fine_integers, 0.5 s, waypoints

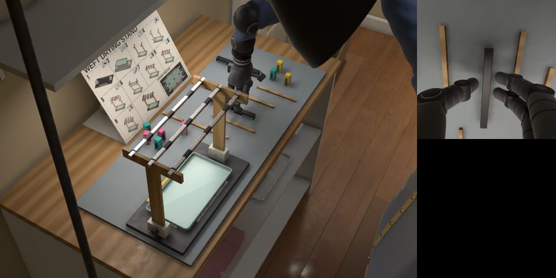R 730 -432 58, 0 0 -100, 11 99 0, 25, tips 0 -25 177, 15 23 178, -15 23 178. Base. Camera 248 908 1318, 29 -64 -71, -91 -41 0
72955,-43232,5809,1672,31361,-15,2496,0,-2477,17670,1517,2280,17787,-1517,2259,17788,0,0,0

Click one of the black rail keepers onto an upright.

72811,-43081,3454,1808,31404,120,2510,0,-2472,17675,1517,2294,17780,-1517,2264,17779,-1,1,2
